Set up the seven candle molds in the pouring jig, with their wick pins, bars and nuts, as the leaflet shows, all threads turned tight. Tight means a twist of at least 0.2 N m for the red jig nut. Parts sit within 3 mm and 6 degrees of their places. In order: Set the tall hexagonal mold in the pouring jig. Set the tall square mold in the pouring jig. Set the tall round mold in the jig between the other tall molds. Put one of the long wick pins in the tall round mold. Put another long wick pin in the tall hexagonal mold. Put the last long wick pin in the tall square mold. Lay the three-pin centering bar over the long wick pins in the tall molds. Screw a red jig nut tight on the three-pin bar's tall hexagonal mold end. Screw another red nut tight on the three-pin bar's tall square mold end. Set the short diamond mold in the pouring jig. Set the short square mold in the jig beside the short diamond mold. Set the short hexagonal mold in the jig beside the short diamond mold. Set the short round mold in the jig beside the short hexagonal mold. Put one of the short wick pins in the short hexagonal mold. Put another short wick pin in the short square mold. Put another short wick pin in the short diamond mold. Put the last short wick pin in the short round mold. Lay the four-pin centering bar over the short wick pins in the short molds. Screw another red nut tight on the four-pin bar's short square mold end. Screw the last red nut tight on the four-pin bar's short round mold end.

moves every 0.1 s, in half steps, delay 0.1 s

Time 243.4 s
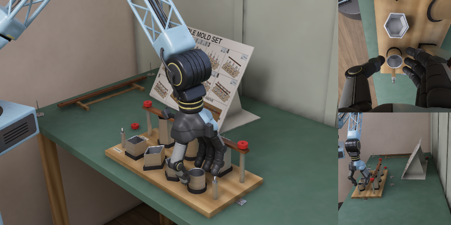C525 R507656503504600500575497566052t500461676i530536678m500536678r470535678e444509563

R499416501e455464508
R500418500e455466505
R499432499e465474503
R500462500e480486504
R500486500
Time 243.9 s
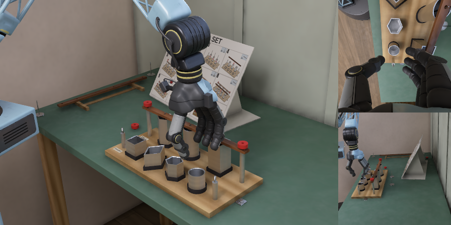C525 R507637503505600500575496566052t500461676i530536678m500536678r470535678e434501565

hold
hold
Ri500501501m500500501r500501501
Rt500492503i500513503m500508503r500514503
Rt500474506i500536504m500525505r500541502
Rt500457502i500566491m500539502r500564493
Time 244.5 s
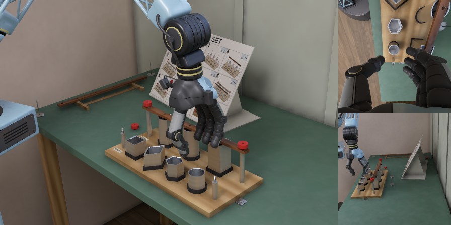C525 R507637503504600500576497565055t500460677i530540679m500538679r470539679e433500565

Rt500456498i500565483m500539498r500569479
Rt500468494i500544481m500531495r500543482
Rt500484495i500518489m500517496
Rt500492497i500508494r500511491
Ri500508494
